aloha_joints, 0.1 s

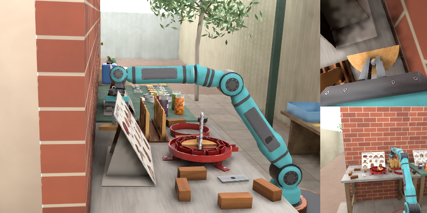R joints 7 31 61 21 86 93, 969 -37 96, 7 35 -94, 98 -19 1, 13. Camera 1168 1720 594, -22 -95 -23, -98 22 4
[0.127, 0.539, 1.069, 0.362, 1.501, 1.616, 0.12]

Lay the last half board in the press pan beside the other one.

[0.120, 0.521, 0.958, 0.338, 1.621, 1.565, 0.00]
